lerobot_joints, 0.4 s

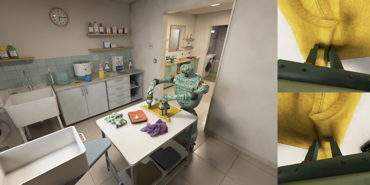R joints 109 12 -103 53 -111 98 -111, 672 -120 825, 1 -1 -100, 85 52 1, 31. L joints 108 14 -99 63 -116 100 -97, 643 96 821, 0 0 -100, -91 41 0, 31. Torso joints 182. Base. Camera 1607 932 1637, -54 -74 -40, -80 60 -2
{"right_j1.pos": 109.4, "right_j2.pos": 12.2, "right_j3.pos": -103.1, "right_j4.pos": 53.1, "right_j5.pos": -110.7, "right_j6.pos": 98.0, "right_j7.pos": -111.2, "right_grip.pos": 28, "left_j1.pos": 107.6, "left_j2.pos": 14.1, "left_j3.pos": -98.7, "left_j4.pos": 62.7, "left_j5.pos": -116.0, "left_j6.pos": 100.2, "left_j7.pos": -96.6, "left_grip.pos": 28, "t1.pos": 181.7, "forward.pos": 0.0, "left.pos": 0.0, "turn_left.pos": 0.0}

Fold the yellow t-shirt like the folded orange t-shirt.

{"right_j1.pos": 109.4, "right_j2.pos": 12.2, "right_j3.pos": -103.1, "right_j4.pos": 53.1, "right_j5.pos": -110.6, "right_j6.pos": 98.1, "right_j7.pos": -111.4, "right_grip.pos": 21, "left_j1.pos": 107.7, "left_j2.pos": 14.1, "left_j3.pos": -98.7, "left_j4.pos": 62.8, "left_j5.pos": -116.0, "left_j6.pos": 100.2, "left_j7.pos": -96.6, "left_grip.pos": 21, "t1.pos": 181.7, "forward.pos": 0.0, "left.pos": 0.0, "turn_left.pos": 0.0}
